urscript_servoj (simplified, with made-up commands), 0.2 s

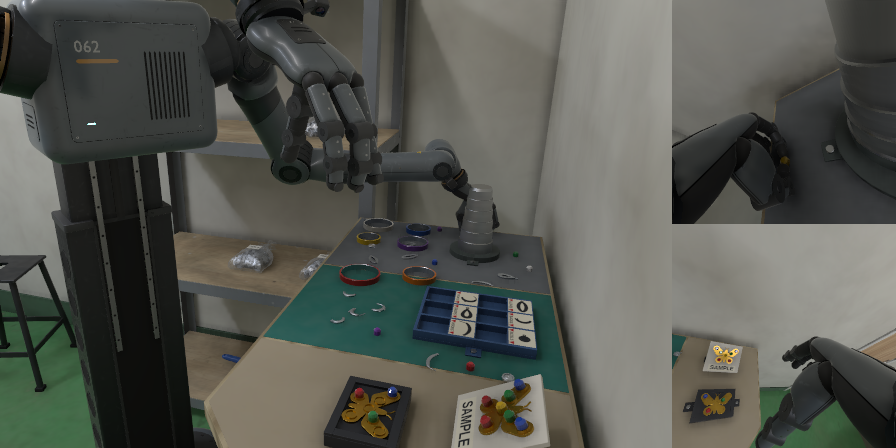R joints 88 44 -62 90 -117 86 -117, 586 17 333, 0 0 -100, 100 0 0, 96, tips 17 -13 122, 29 106 123, 6 107 125, -18 107 121. L joints -15 28 43 86 23 -58 14, 275 743 -2, 0 -1 -100, -56 -83 1, 1, tips 17 -34 107, 25 -58 108, 6 -44 74, -13 -40 66. Torso joints 736. Base. Camera 972 -285 440, -73 60 -33, 63 77 1
right: servoj([1.5414, 0.7691, -1.0762, 1.5779, -2.0395, 1.4940, -2.0387])
right: rq_move(0)
right: set_thumb([0.017, -0.013, 0.122])
right: set_index([0.029, 0.106, 0.123])
right: set_middle([0.006, 0.107, 0.125])
right: set_ring([-0.018, 0.107, 0.121])
left: servoj([-0.2686, 0.4894, 0.7489, 1.4927, 0.3936, -1.0117, 0.2466])
left: rq_move(253)
left: set_thumb([0.017, -0.034, 0.107])
left: set_index([0.025, -0.058, 0.108])
left: set_middle([0.006, -0.044, 0.074])
left: set_ring([-0.013, -0.040, 0.066])
set_torso([0.736])
set_base([0.000, 0.000, 0.0000])

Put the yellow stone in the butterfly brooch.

left: servoj([-0.2684, 0.4886, 0.7480, 1.4902, 0.3926, -1.0098, 0.2460])
left: rq_move(255)
left: set_thumb([0.018, -0.038, 0.105])
left: set_index([0.025, -0.054, 0.106])
left: set_middle([0.006, -0.044, 0.072])
left: set_ring([-0.013, -0.040, 0.064])
set_base([0.000, 0.000, 0.0004])
